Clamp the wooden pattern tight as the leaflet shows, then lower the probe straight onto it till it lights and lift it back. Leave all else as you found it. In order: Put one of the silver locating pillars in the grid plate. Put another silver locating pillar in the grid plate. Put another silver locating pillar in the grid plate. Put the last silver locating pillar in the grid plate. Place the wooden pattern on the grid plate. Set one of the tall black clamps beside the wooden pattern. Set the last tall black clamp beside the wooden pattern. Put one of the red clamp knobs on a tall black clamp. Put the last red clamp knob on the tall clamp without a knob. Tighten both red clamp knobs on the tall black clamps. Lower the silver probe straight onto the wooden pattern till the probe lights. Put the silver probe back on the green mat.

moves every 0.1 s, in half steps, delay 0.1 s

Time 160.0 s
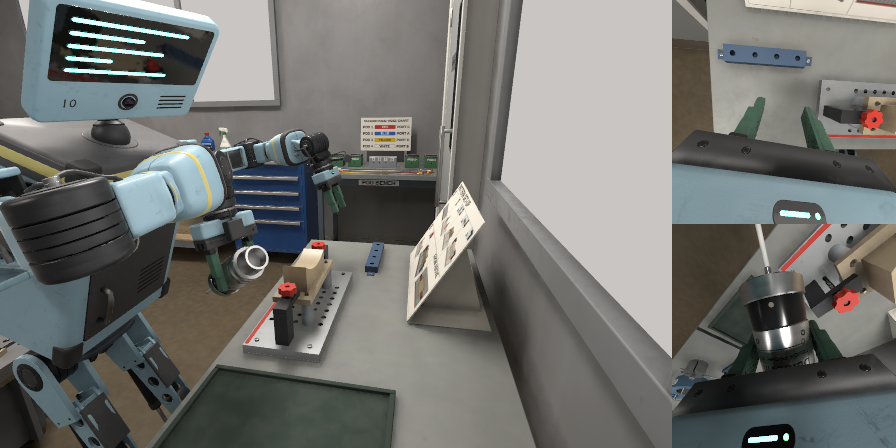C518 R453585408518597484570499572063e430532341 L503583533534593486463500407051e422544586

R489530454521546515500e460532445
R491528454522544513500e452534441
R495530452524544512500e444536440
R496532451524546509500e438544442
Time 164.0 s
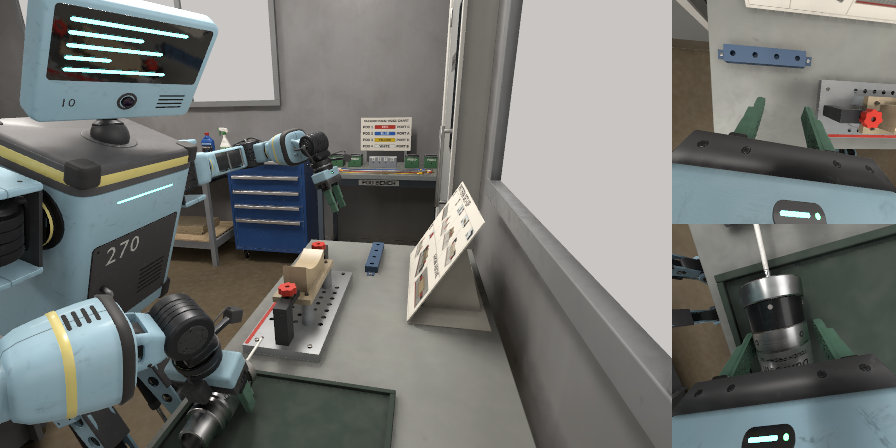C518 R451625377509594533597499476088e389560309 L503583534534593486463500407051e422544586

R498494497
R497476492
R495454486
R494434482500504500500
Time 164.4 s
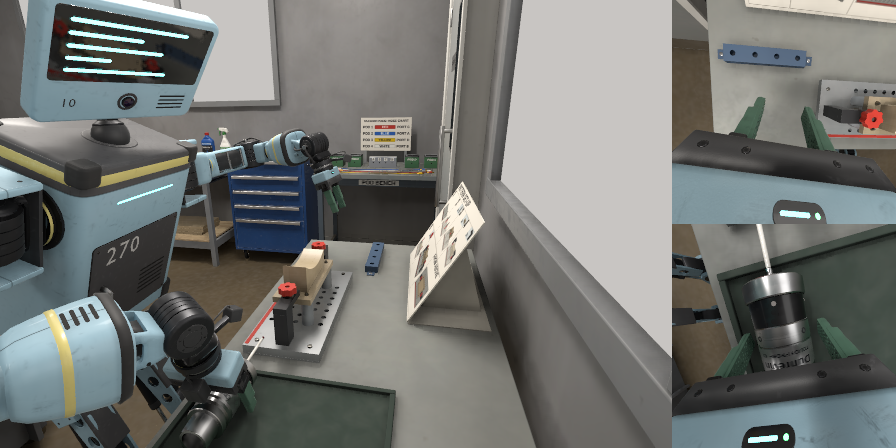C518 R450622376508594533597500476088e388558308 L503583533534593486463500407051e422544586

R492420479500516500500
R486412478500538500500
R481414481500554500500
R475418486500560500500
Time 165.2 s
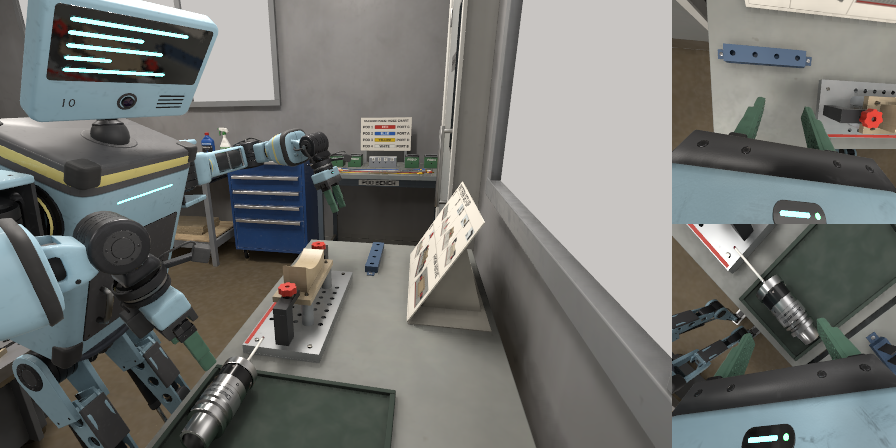C518 R443591369524594525572500430088e375548304 L503583533534593486463500407051e422544586

Re501492502
hold
hold
hold
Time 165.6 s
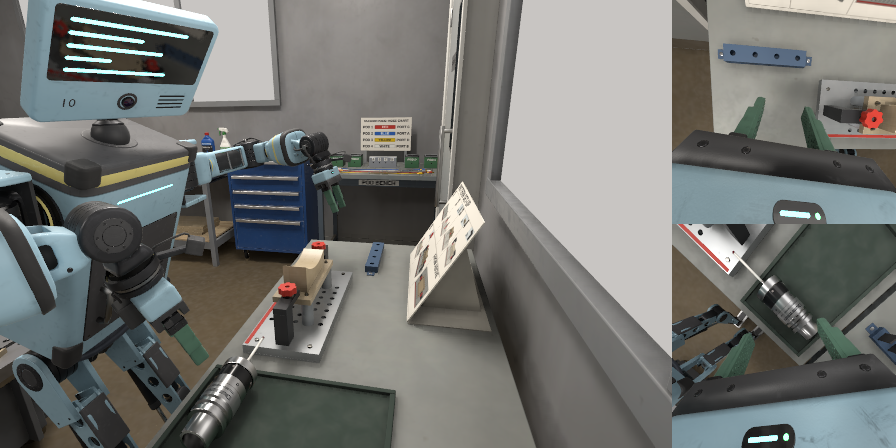C518 R442589369525594524569500427088e374546304 L503583533534593486463500407051e422544586

hold
hold
hold
hold
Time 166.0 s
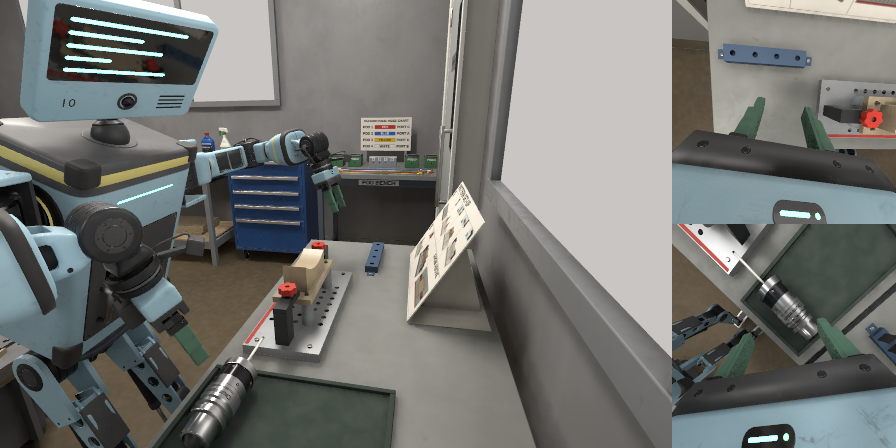C518 R442589369525594524569500427088e374546304 L503583533534593486463500407051e422544586

hold
hold
hold
hold
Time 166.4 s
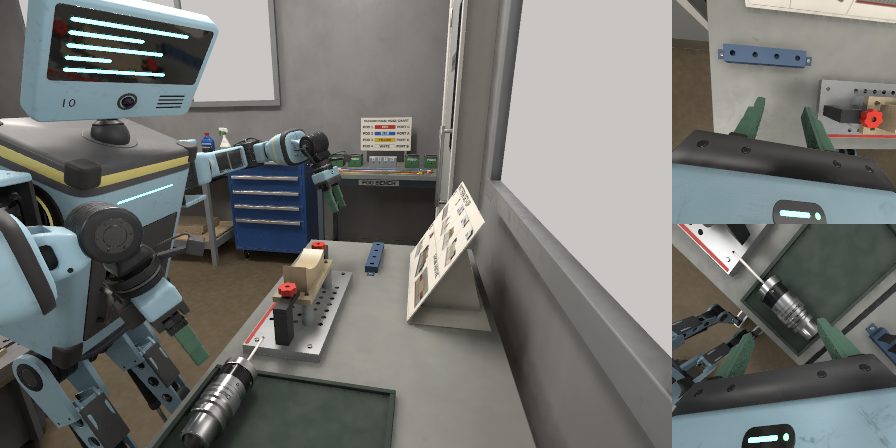C518 R442589369525594524569500427088e374546304 L503583533534593486463500407051e422544586

done
